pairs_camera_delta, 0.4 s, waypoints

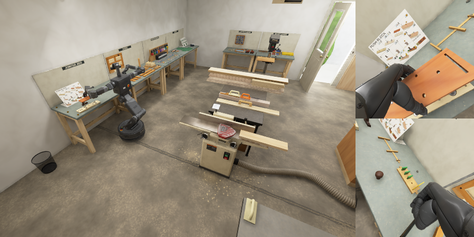R -1054 -829 3191, 1 81 59, -100 2 -2, 0, tips 21 44 80, 17 48 125, 6 44 75, -10 40 67, -22 38 60. L -1454 -344 2632, 1 81 59, 85 30 -43, 96, tips 14 10 124, 21 -101 125, 4 -101 125, -13 -101 122, -28 -95 107. Base. Camera 2289, -1 -80 -59

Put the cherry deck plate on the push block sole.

R: position x=+0 y=+0 z=+0 thumb thumb_x=+0 thumb_y=+0 thumb_z=+0 index index_x=+0 index_y=+0 index_z=+0 middle middle_x=+0 middle_y=+0 middle_z=+0 ring ring_x=+0 ring_y=+0 ring_z=+0 little little_x=+0 little_y=+0 little_z=+0 | L: position x=+0 y=+9 z=+6 grip=-15 thumb thumb_x=-1 thumb_y=-30 thumb_z=+3 index index_x=-1 index_y=+18 index_z=+2 middle middle_x=+0 middle_y=+8 middle_z=+0 ring ring_x=+1 ring_y=+5 ring_z=+1 little little_x=+0 little_y=+0 little_z=+0
